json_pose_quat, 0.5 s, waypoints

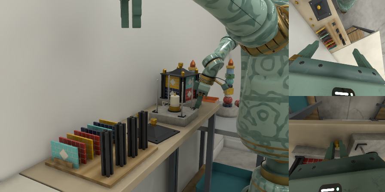R 381 -158 26, 27 9 -96, -32 95 0, 15. L 360 360 388, 0 0 -100, -78 62 0, 110. Base. Camera -83 943 379, 55 -80 -25, -83 -56 0
{"right": {"position": [0.381, -0.158, 0.026], "rotation": [0.140, -0.163, 0.976, 0.023], "gripper": 0.015}, "left": {"position": [0.360, 0.360, 0.388], "rotation": [0.002, 0.435, -0.901, 0.000], "gripper": 0.110}, "base": [0.000, 0.000, 0.000]}

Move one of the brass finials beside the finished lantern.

{"right": {"position": [0.381, -0.158, 0.015], "gripper": 0.000}}
